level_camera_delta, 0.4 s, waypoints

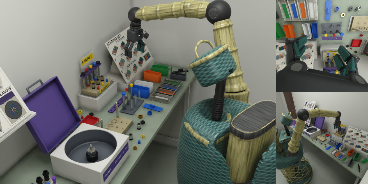R -38 792 1764, -6 100 4, -69 -1 -72, 92. Base. Camera 1922, -1 52 86, 100 2 0

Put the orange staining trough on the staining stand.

R537557578504492505489 B500500500
